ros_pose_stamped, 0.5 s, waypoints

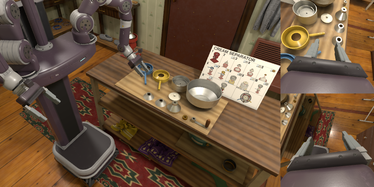R 268 -252 310, 64 24 -73, 35 -94 0, 94. L 327 403 133, 76 2 -65, 2 -100 -1, 52. Base. Camera 900 -514 933, -41 61 -68, 83 56 1
right_pose: {position: {x: 0.2684, y: -0.2522, z: 0.3099}, orientation: {x: -0.915, y: -0.167, z: -0.361, w: 0.066}}
right_gripper: {position: 0.0940}
left_pose: {position: {x: 0.3269, y: 0.4031, z: 0.1331}, orientation: {x: -0.907, y: -0.008, z: -0.420, w: 0.010}}
left_gripper: {position: 0.0523}
base: {forward: 0.0000, left: 0.0000, turn_left: 0.000}

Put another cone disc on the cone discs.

right_pose: {position: {x: 0.2690, y: -0.2519, z: 0.3098}, orientation: {x: -0.915, y: -0.167, z: -0.361, w: 0.065}}
left_pose: {position: {x: 0.3957, y: 0.3366, z: 0.0728}, orientation: {x: -0.898, y: 0.134, z: -0.417, w: -0.055}}
